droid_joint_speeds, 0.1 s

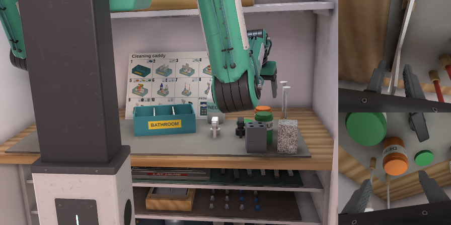R joints -5 10 12 108 6 -80 10, 501 -410 961, 40 -15 -90, 32 95 -1, 80. L joints 31 10 -18 56 -3 -88 100, 657 328 890, 0 35 -94, -100 0 0, 30. Torso joints 909. Base. Camera -858 -316 1287, 95 16 -28, 15 -99 -5

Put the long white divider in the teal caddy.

[0.00, 0.00, 0.00, 0.00, 0.00, 0.00, 0.00, 0.27, 0.03, -0.02, 0.02, -0.05, -0.02, -0.02, 0.07, 1.00, 0.000, 0.000, 0.000, 0.00]
